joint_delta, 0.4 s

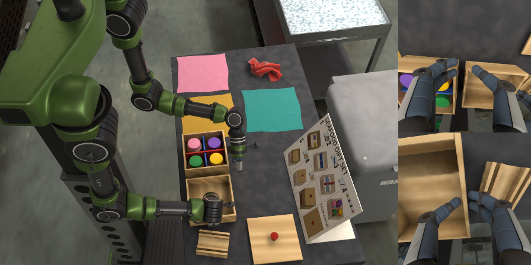R joints -8 -14 88 41 -79 79, 337 -116 59, 0 0 -100, 15 -99 0, 13, tips 0 -15 145, 12 15 146, -12 14 146. L joints -10 -5 92 39 -75 103, 431 89 127, 0 0 -100, 16 -99 0, 26, tips 0 22 145, 12 -21 147, -12 -21 147. Torso joints 842. Base. Camera 429 -766 1566, -9 57 -81, 100 7 -7

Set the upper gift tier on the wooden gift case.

R500500500500500500487t500509500i500493500m500497499 L500500500500500500501t500500500i500500500m500500500 B500500500
